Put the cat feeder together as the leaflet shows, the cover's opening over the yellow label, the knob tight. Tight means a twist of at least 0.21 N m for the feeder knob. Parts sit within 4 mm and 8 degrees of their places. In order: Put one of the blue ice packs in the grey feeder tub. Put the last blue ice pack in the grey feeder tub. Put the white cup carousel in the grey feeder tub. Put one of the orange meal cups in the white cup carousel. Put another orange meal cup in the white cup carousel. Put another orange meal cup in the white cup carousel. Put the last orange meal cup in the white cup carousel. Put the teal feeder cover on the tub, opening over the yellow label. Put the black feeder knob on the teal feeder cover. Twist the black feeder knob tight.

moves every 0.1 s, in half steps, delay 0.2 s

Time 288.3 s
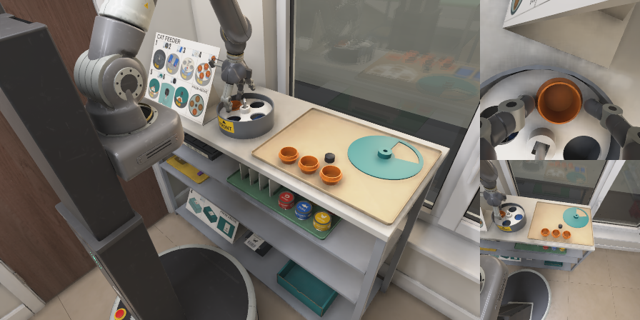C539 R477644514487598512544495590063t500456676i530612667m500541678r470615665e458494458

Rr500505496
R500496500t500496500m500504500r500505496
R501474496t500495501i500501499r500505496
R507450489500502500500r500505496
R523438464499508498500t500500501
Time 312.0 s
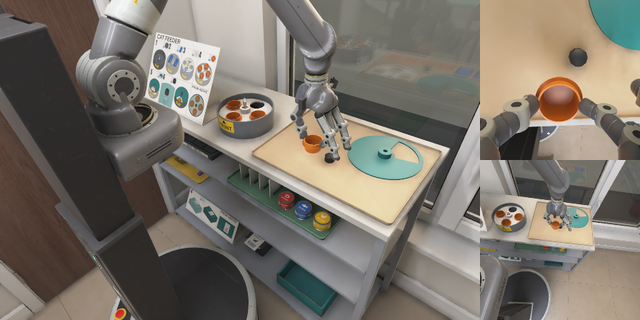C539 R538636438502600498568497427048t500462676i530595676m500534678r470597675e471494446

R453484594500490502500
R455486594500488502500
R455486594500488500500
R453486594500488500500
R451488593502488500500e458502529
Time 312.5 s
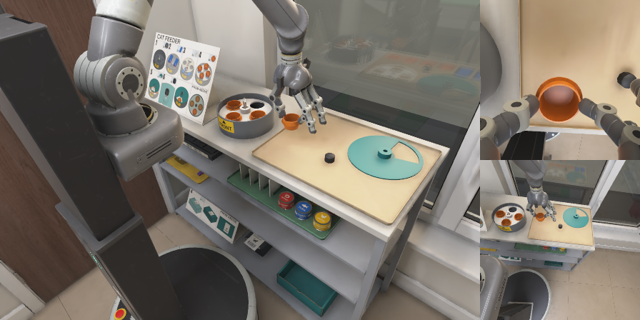C539 R525631463502600498576497435048t500462676i530595676m500534678r470595676e457490454

R453492594501488502500
R453494594500488502500
R453496594500488500500
R453498594500488500500
R454502590500488500500
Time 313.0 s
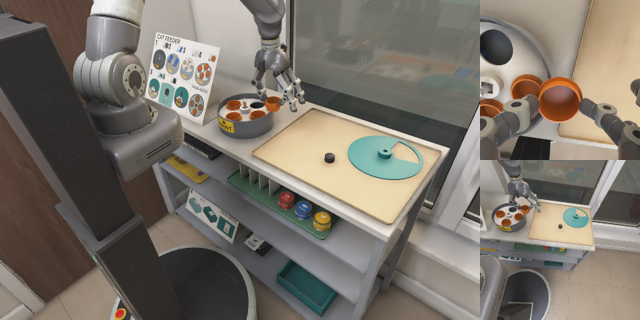C539 R512629489502600498583498444048t500462676i530595676m500534678r470595676e446491462

R460508583502490500500
R469518561502492500500
R481522539
R492514519502498500500
hold
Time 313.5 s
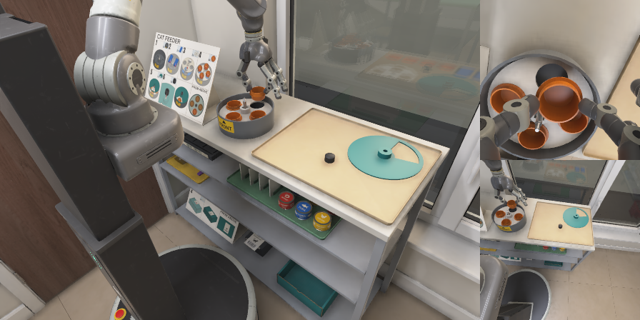C539 R501630512502600498588497452048t500462676i530595676m500534678r470595676e439496470

hold
hold
hold
R500520500
R502540499
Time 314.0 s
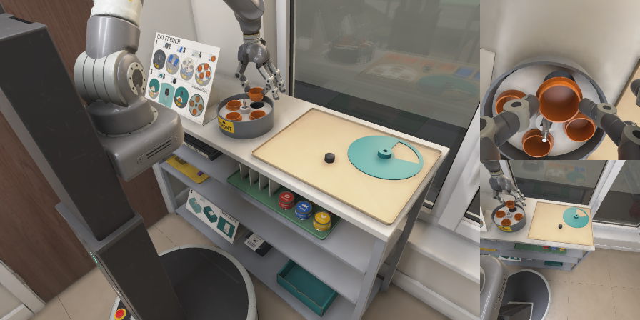C539 R500632515502600499588498453048t500462676i530595676m500534678r470595676e439497471

R502544499500498498500
R500536500
R499528498500500500500
R500520500t500508499m500488497
R500512500t500503499m500496499
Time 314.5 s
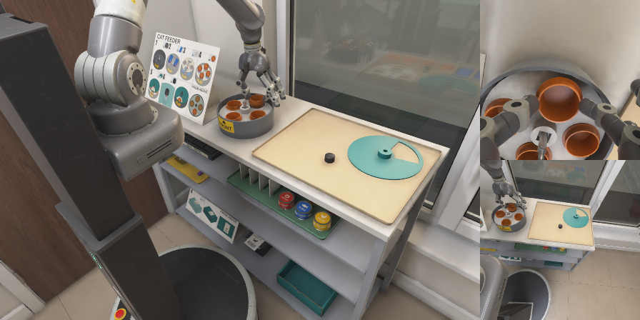C539 R500640514502600499589497454048t500462676i530595676m500534678r470595676e441501475

Rt500499500m500501500
Rt500498500m500502500
Rt500497500m500503500
Rt500496500m500503500
Rt500496500i500515492m500505500r500514492
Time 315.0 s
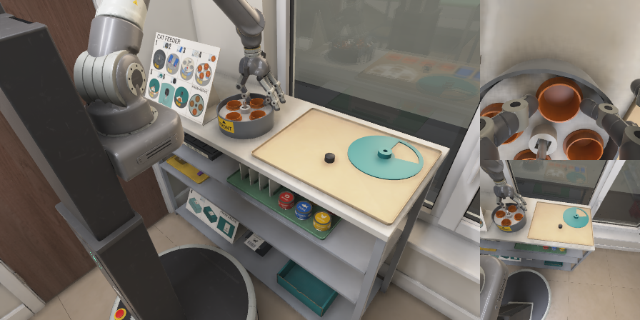C539 R500644514502600499589497454052t500460676i530595676m500536678r470596676e442503476

R500500500t500498500i500517491r500517490
Ri500520488r500520488
Ri500516489m500501500r500514491
Ri500513490r500510493
Rr500508494
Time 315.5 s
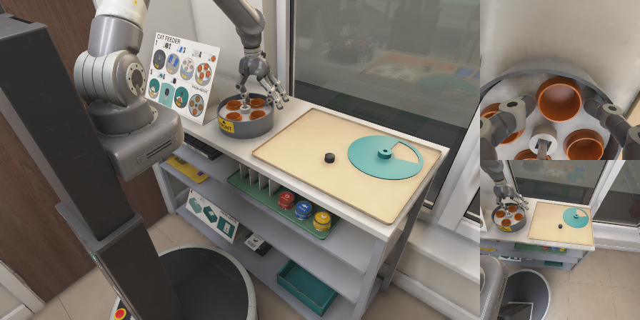C539 R500644514502600499589497454061t500457676i530611668m500541678r470611667e442503476

Ri500504496r500506495
Ri500502498
hold
R500496500t500504500i500501499m500496500
R502474499i500500501m500494499
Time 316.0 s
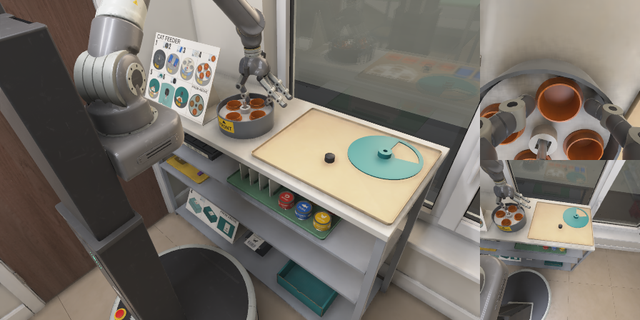C539 R500644514502600499589497454061t500457676i530623658m500541678r470624658e442503476

R508450492t500514498i500495504m500480496r500499501
R534448471500494500500t500503500i500499500m500495500r500502498
R563460449500488500500t500499500i500501499m500503501r500503497
R583478437500486500500t500496501i500503497
R586490432500486500500
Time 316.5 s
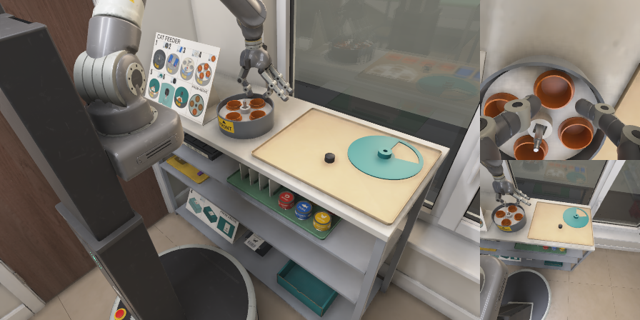C539 R503635512503600499589497455039t500465675i530619662m500528676r470622660e442498472

R586498432500486500500i500505496r500504496
R586502432498484500500i500508493
R586506432498484500500
R586508432500486500500i500504496
R584510433500486500500
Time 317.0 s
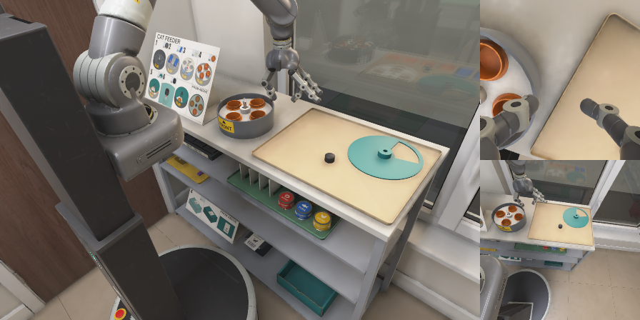C539 R526632494503600499595497469052t500462676i530621660m500536678r470622659e457498464

R586512432500486498500
R586514432500486498500
R584514431500486500500
R584514431500486500500
R584516433500486498500
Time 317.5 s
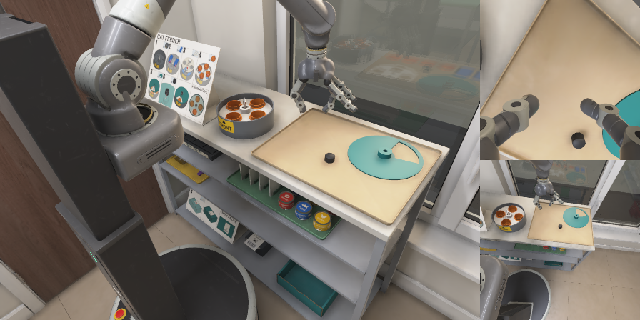C539 R550635475503600499598497483052t500461676i530625657m500536678r470622659e475503456

R584518433500486498500
R584518433500486498500
R585520434500484498500
R584520433500486498500
R581522435500486498500
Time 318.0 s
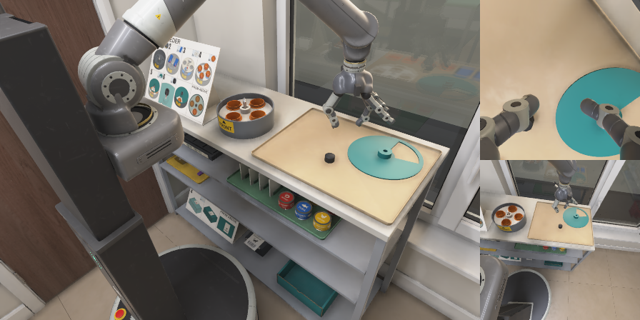C539 R571640458502600499600498495052t500461676i530625656m500536678r470622659e492514446

R576522440500486498500
R559522452500490498500
R538518468500494498500
R518510486
R505502497
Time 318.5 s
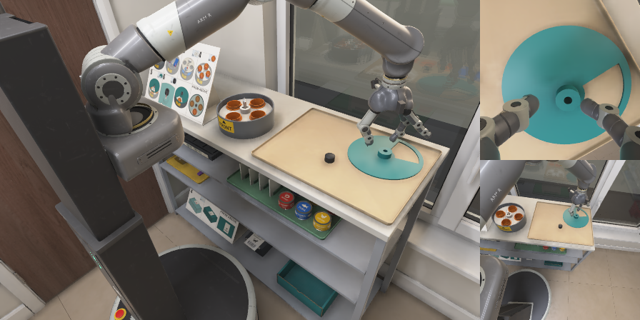C539 R595646440502600500599498510052t500461676i530625656m500536678r470622659e506530434

R502498500500500498500
hold
R500504500
R500518502
R500534502t500503500m500497500r500503497
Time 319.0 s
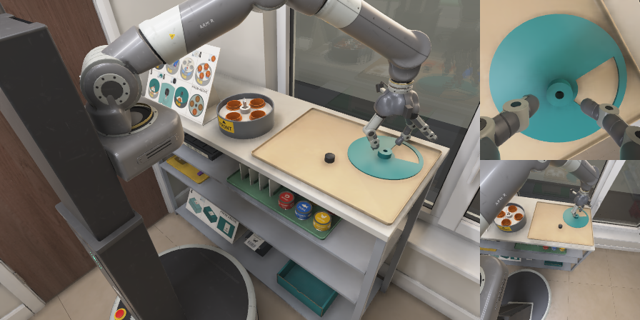C539 R597647438503600500599497511052t500461676i530625656m500536678r470622659e507533432

R502536500502502499500t500507498i500498502m500490498r500501499
R500530498t500503500i500500501m500497500r500503497
R500514498500500500500t500509498i500498502m500488497r500502498
R500504500t500499501i500500499m500503501r500505496
hold
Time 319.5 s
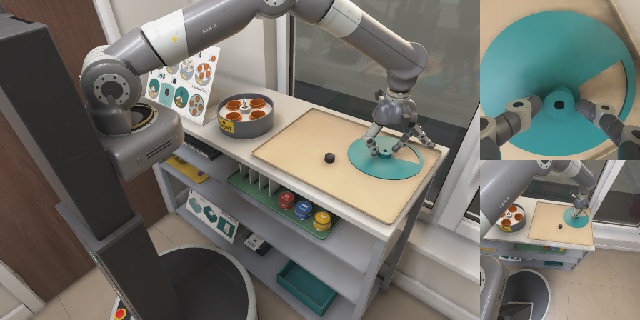C539 R597655438504600501599496510042t500466675i530624657m500530677r470621660e509537432

Rt500503500i500502498m500496500r500503497
Rt500516496i500501499m500476493r500498502
Rt500527491i500498502m500460484r500493506
Rt500505499i500504496m500495499r500499500
Rt500515495i500502498m500479492r500499501
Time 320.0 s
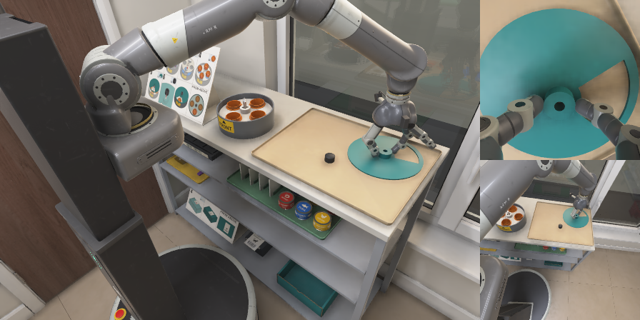C539 R597655438504600501599496511036t500468675i530620661m500527677r470624658e509538432

Rt500526490i500499501m500463483r500494504
R500498500t500529489i500495504m500458480
R500490500t500530489i500494504m500458480r500492506
R500482500i500494504r500492505
R500474500i500495504r500492505
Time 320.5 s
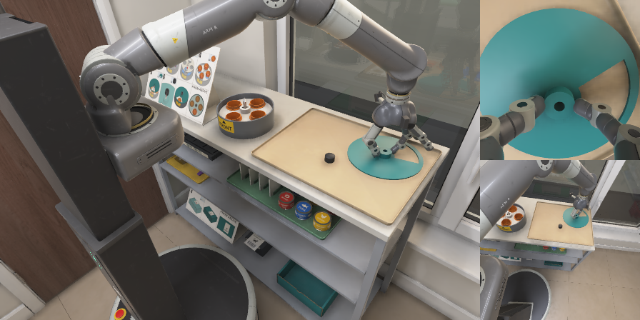C539 R597655438503600501599496511033t500470675i530616664m500526677r470616664e509538432

R500470500t500528489i500492505r500492505
R500480500m500459481r500492505
Rt500527489i500496502m500460481r500492505
R500500500i500496502r500491504
hold
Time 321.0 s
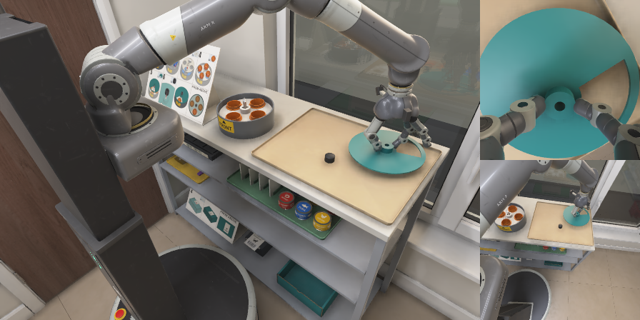C539 R597650438504600501599496511033t500471675i530605672m500527677r470605671e508534432

R498494501500502500500t500526490i500495502m500460482r500495502
R483482510500512500500
R464468522500524500500i500496502
R439460539500538500500i500495502
R421460549501550502500e442432556
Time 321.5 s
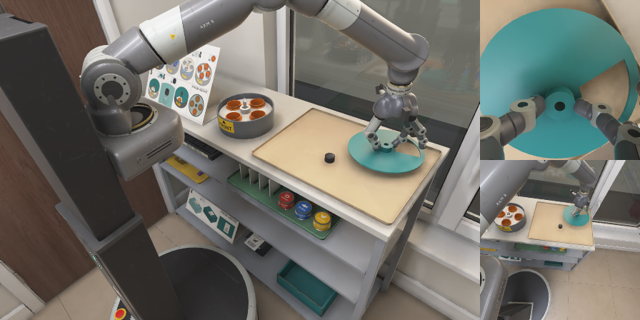C539 R596649439503600501600496507033t500470675i530599674m500527677r470595676e507532433

R411464553501556502500
R409466553500558502500
R409470555499558504500
R409472557501560504500
R409474557501560504500
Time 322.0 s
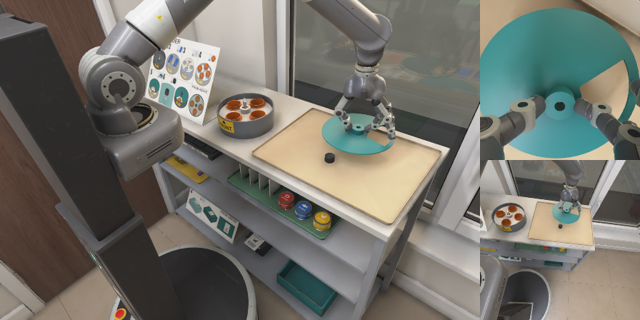C539 R575639451504600500592497461033t500470675i530594676m500527677r470595676e491514447

R409474555499558504500
R409476557499558504500
R409478557500560502500
R407480556500560502500
R406480558499558504500
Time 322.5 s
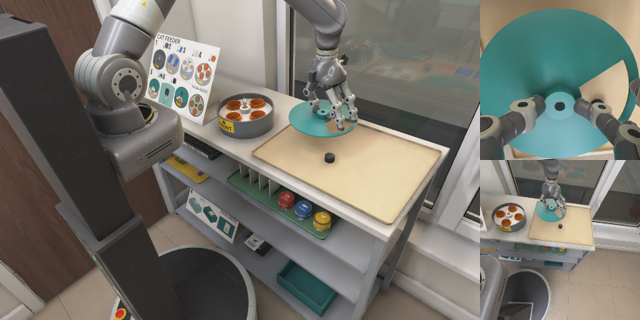C539 R550631466502600500556499417033t500470675i530594676m500527677r470595676e470503460

R409480557497558503500
R409482557498560501500
R406484558498560501500
R407486556500560502500
R409488557500560502500
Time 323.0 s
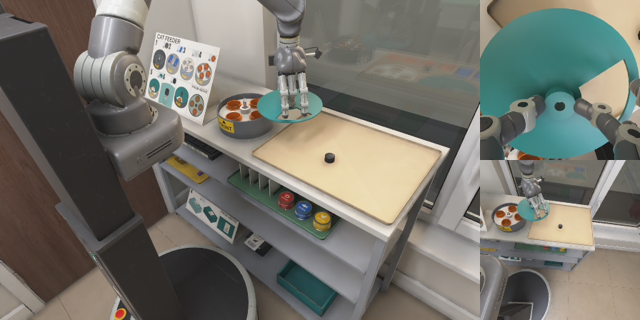C539 R524626482500600498501498400033t500471675i530594676m500527677r470595676e446497469

R409490557498560501500
R409496555498558501500
R416502552498554501500
R436510538498542501500
R460516523500526502500
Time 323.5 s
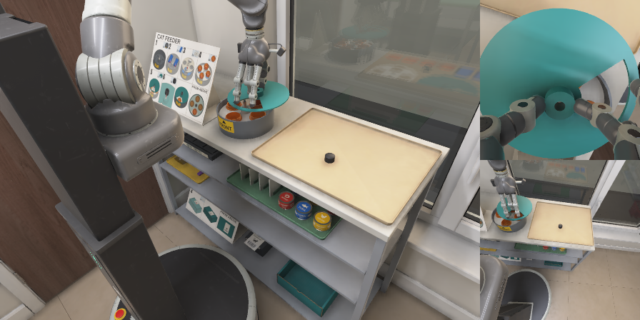C539 R498623497499600498446497416033t500471675i530594676m500527677r470595676e421498475

R481512512500512502500
hold
hold
hold
R500518498
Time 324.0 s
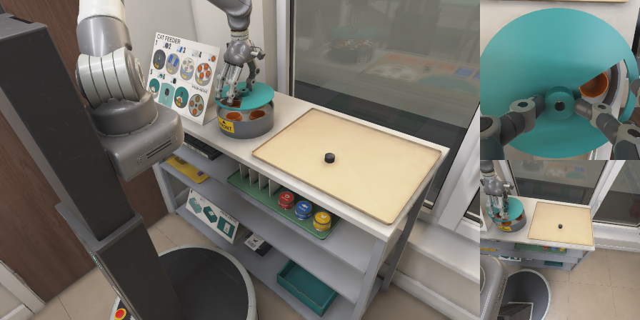C539 R488626503498600497428496431033t500471675i530594676m500527677r470595676e412502478

R500536498
R500540498
R500536500
R500530498
R500522500t500520493m500470488
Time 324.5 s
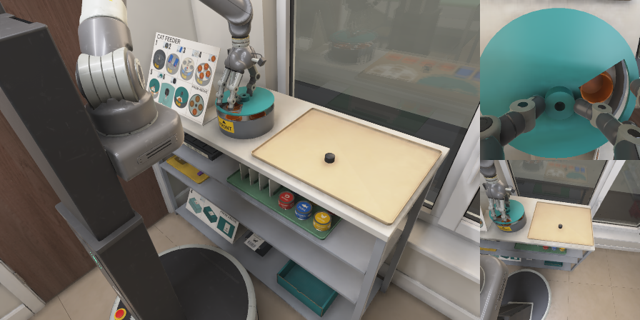C539 R488631503497600497428496431033t500471675i530594676m500527677r470595676e414505481

R500512500t500507498m500489497
Rt500499500m500501500
Rt500498500m500502500
Rt500497500m500503500
Rt500496500m500503500
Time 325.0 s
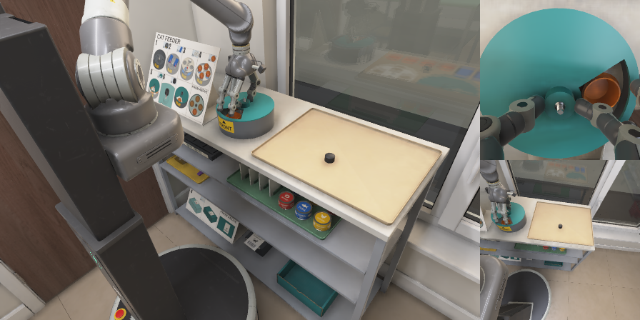C539 R488637503497600497428496430037t500469675i530594676m500529677r470595676e415508483

Rt500496500
Rt500496500
hold
Rt500497500
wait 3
R502478499500498500500t500500501i500530481m500498500r500530481
R508456492502494500500t500506500i500526484m500489498r500526485
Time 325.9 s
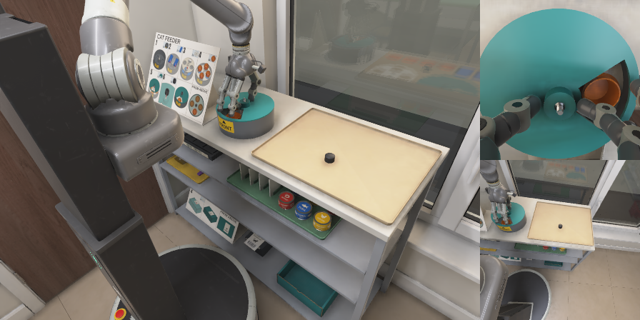C539 R488637503497600497428496430045t500464675i530594676m500532677r470595676e415507483

R533462467502474500500t500514497i500515491m500479494r500514492
R557482442502452500500t500501501i500510492m500503501r500508493
R572500429501442502500t500497501r500505496
R575508427501440502500r500508493
R572512429502440500500r500505496
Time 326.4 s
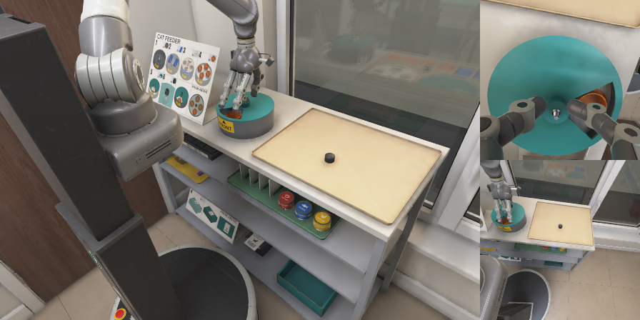C539 R495630496498600498444497417024t500472674i530618662m500519674r470617663e421500477

R572514429502440499500
R573516427502440499500
R571518426502440500500
R570520428502442500500
R570522428502442499500
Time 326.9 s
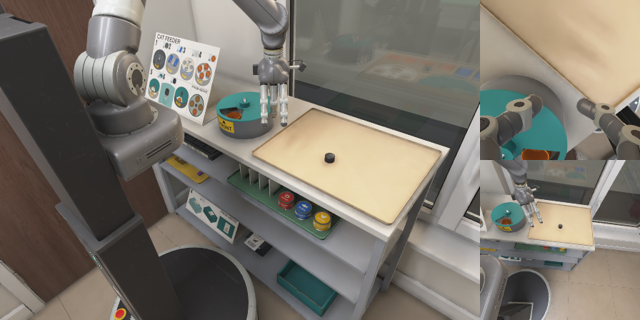C539 R515634476498600499499499400043t500466676i530624657m500532678r470624657e445497469

R572522429502442499500
R570522428502442499500
R570524428502442499500
R570526428500442498500
R567528432500444498500
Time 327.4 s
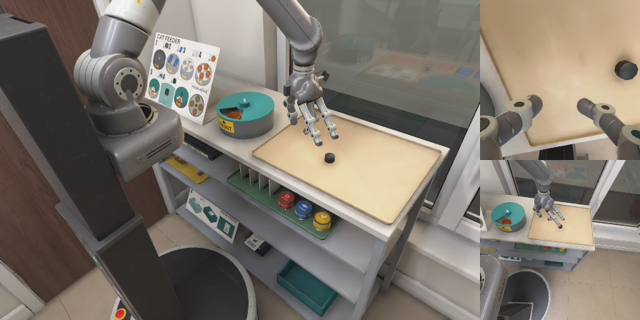C539 R535640457498600500553500415043t500466676i530625657m500532678r470625657e468499457

R562526439502448499500
R546524451502460499500
R533520467500474498500
R516512485500488498500
hold
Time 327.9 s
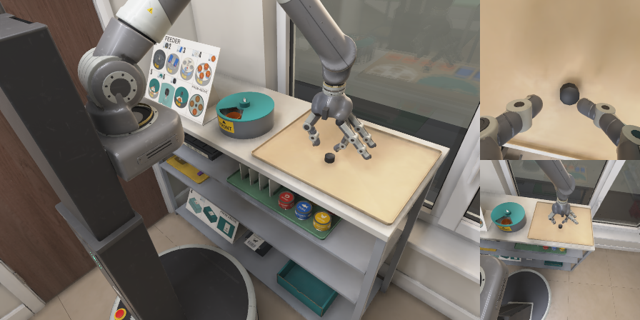C539 R552647439499600500588501452043t500466676i530625657m500532678r470625657e486506444

hold
hold
R498518501498500500500
R496534501t500504500m500496500
R498536501t500507499i500498502m500489498r500498502
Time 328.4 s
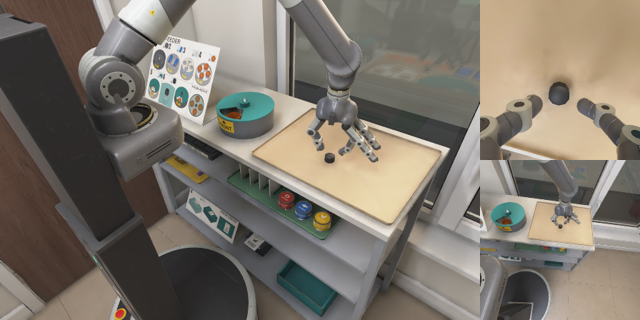C539 R554649437499600500590501456043t500466676i530625657m500532678r470625657e488507442

R500526502t500503500i500500499m500497500r500500499
R498516500t500508498i500498502m500488497r500498501
R500504500t500499501i500501499m500503501r500501499
Rr500505496
Rt500503499m500496499r500505496
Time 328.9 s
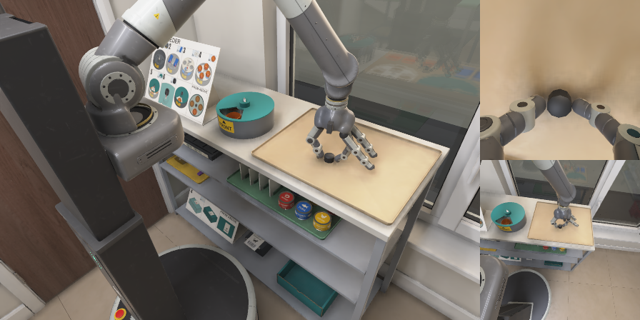C539 R554657438499600500590500457031t500471675i530623658m500525677r470621660e491512443

Rt500515495i500498502m500476492r500499500
Rt500526490i500495504m500461482r500493506
Rt500505499i500502498m500493498r500500499
Rt500516495i500500499m500478492r500502498
Rt500526489i500495503m500464481r500499500
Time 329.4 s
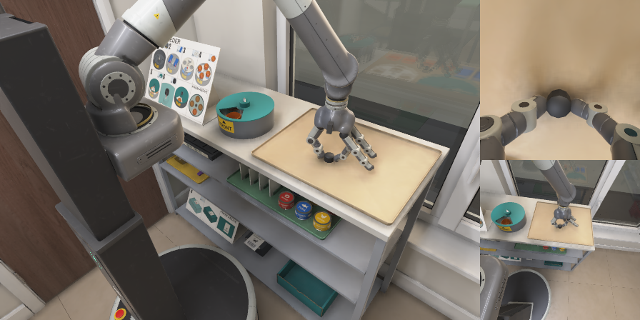C539 R554657438500600500590500457026t500473675i530621661m500522677r470619662e491512443

Rt500528488i500492506m500460479r500496503
R500492500t500529488i500492506m500459479r500495504
R500482500i500492505r500497502
R500474500i500492505r500498501
R498474500i500492505
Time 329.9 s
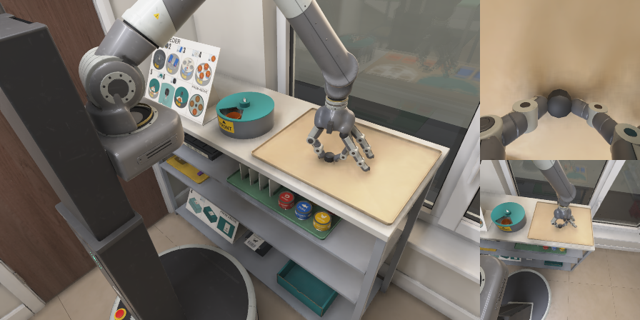C539 R554656438500600500590500457025t500474675i530614665m500522677r470611669e491511443

R498484500i500492505m500459478r500497502
Ri500492504r500495503
Ri500492504
Ri500493504
R498496501i500495503r500497501
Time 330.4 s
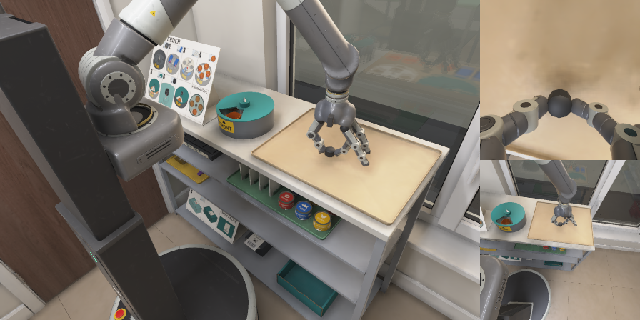C539 R554651438500600500590500457025t500474675i530602672m500522677r470607671e488508443

R487480513500488500500
R473464529500472500500r500497501
R454456547500454500500r500495502
R438456561500440500500
R435460567500434502500r500495502
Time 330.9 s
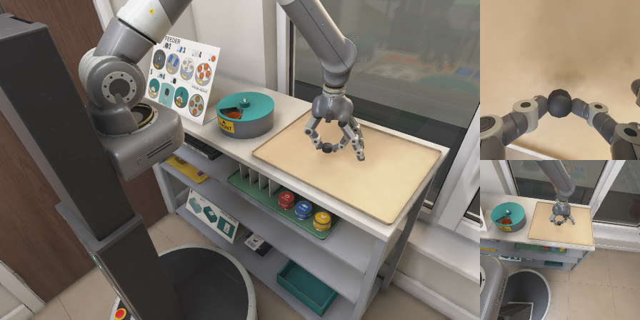C539 R551647441500600500594500466025t500474675i530595676m500522677r470601673e485504443

R433464568500434502500
R433468566500434502500
R431470566500432502500
R433472568500432500500
R433472568500434500500
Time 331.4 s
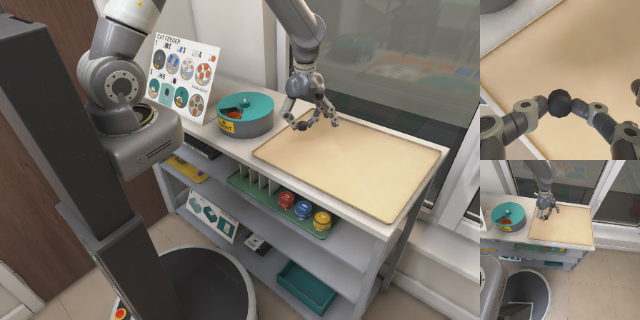C539 R533636458500600500596500527025t500474675i530595676m500522677r470595676e471492442

R433474568500434502500
R433478566500432502500
R433480566500432502500
R433480568500434500500
R433482568500434500500
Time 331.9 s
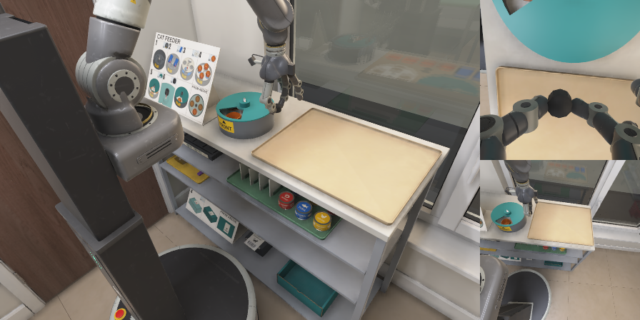C539 R514629477501600500560500580025t500474675i530595676m500522677r470595676e460485441

R433486568500434502500
R435492565500436502500
R438498561500440500500
R452510546500454500500
R468518531500470500500
